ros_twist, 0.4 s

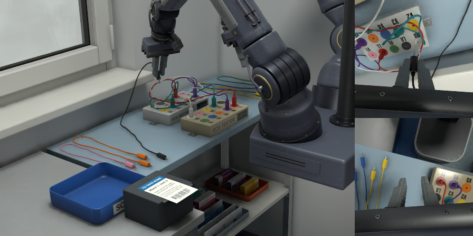R 395 -160 165, -32 -10 -94, -32 95 1, 25. L 566 77 165, 28 -13 -95, 40 92 0, 13. Base. Camera -616 1417 707, 59 -72 -36, -78 -63 -3

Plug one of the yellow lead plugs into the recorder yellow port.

right_twist: {linear: {x: -0.014, y: -0.156, z: -0.051}, angular: {x: -0.12, y: 0.56, z: -0.44}}
right_gripper: {position: 0.025}
left_twist: {linear: {x: 0.050, y: -0.070, z: -0.075}, angular: {x: -0.30, y: -0.64, z: -0.10}}
left_gripper: {position: 0.000}
cmd_vel: {linear: {x: 0.000, y: 0.000}, angular: {z: 0.000}}
